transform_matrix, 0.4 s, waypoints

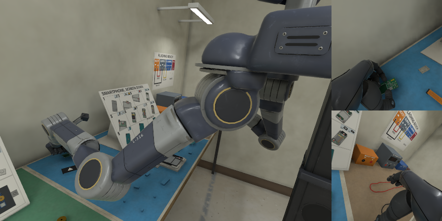R 482 -359 120, 32 -12 -94, 82 -46 34, 96, tips 15 -12 123, 21 106 124, 4 106 125, -13 107 122, -28 104 102. L 663 305 10, 2 -32 -95, -100 -8 0, 12, tips 17 -27 107, 18 -65 108, 7 -44 68, -10 -41 60, -22 -40 54. Base. Camera -62 542 434, 64 -72 -28, -73 -68 8
right matrix: 0.469 0.824 0.317 0.482 0.882 -0.457 -0.118 -0.359 0.048 0.335 -0.941 0.120; gripper: 0.096; thumb: 0.015 -0.012 0.123; index: 0.021 0.106 0.124; middle: 0.004 0.106 0.125; ring: -0.013 0.107 0.122; little: -0.028 0.104 0.102
left matrix: 0.072 -0.997 0.023 0.663 -0.944 -0.075 -0.322 0.305 0.323 0.002 -0.946 0.010; gripper: 0.012; thumb: 0.017 -0.027 0.107; index: 0.018 -0.065 0.108; middle: 0.007 -0.044 0.068; ring: -0.010 -0.041 0.060; little: -0.022 -0.040 0.054
base: 0.000 0.000 0.000

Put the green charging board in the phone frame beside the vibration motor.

right matrix: 0.469 0.824 0.318 0.482 0.882 -0.457 -0.118 -0.360 0.048 0.336 -0.941 0.120
left matrix: 0.092 -0.975 0.200 0.579 -0.983 -0.121 -0.140 0.243 0.160 -0.184 -0.970 0.066; gripper: 0.010; thumb: 0.017 -0.029 0.106; index: 0.018 -0.062 0.107; ring: -0.010 -0.042 0.060; little: -0.021 -0.040 0.054
